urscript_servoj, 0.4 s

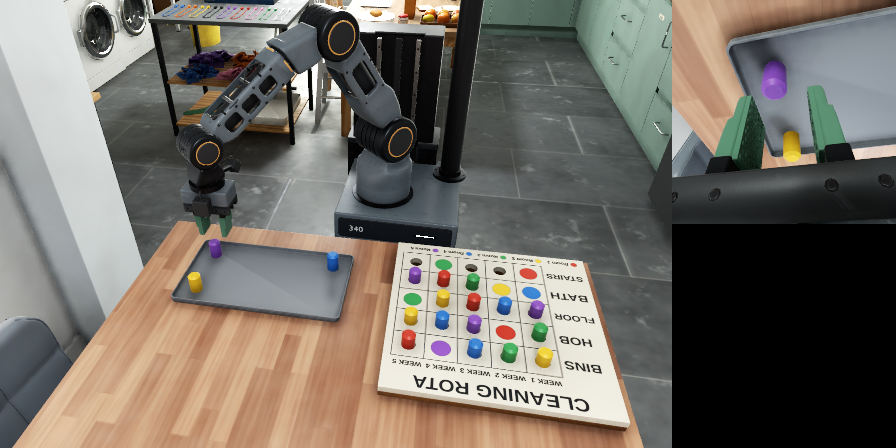R joints 42 24 99 0 57 -44, 401 -311 1013, 0 1 -100, -3 100 1, 38. Torso joints 525. Base. Camera 1215 131 1665, -79 -18 -59, -21 98 -1
servoj([0.7381, 0.4269, 1.7337, 0.0007, 0.9877, -0.7653])
rq_move(153)
set_torso([0.525])
set_base([0.000, 0.000, 0.0000])

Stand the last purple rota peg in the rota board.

servoj([0.7533, 0.4635, 1.7137, -0.0032, 0.9674, -0.7827])
